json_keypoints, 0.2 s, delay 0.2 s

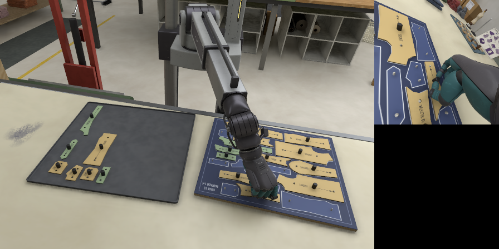R 809 283 20, -2 -1 -100, 77 64 -2, 0, tips 18 33 104, 19 61 104, 7 33 73, -8 29 66, -17 31 58. Base. Camera 1341 106 685, -78 -8 -62, -14 99 4
{"arm": {"points": [811.5, 283.2, 139.6, 801.2, 276.2, 19.8, 816.6, 289.0, 19.4], "thumb": [17.8, 33.5, 103.9], "index": [18.8, 61.0, 104.4], "middle": [6.8, 32.7, 72.7], "ring": [-8.0, 28.7, 66.4], "little": [-17.4, 30.6, 58.1]}, "base": [0.0, 0.0, 0.000]}

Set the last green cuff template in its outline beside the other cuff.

{"arm": {"points": [811.7, 260.5, 159.0, 797.8, 251.6, 39.3, 820.6, 268.1, 38.8], "thumb": [17.8, 28.4, 104.4], "index": [17.8, 67.7, 105.4], "middle": [6.3, 35.3, 84.8], "ring": [-8.0, 28.6, 71.8], "little": [-17.4, 31.4, 65.9]}, "base": [0.1, 0.0, 0.000]}
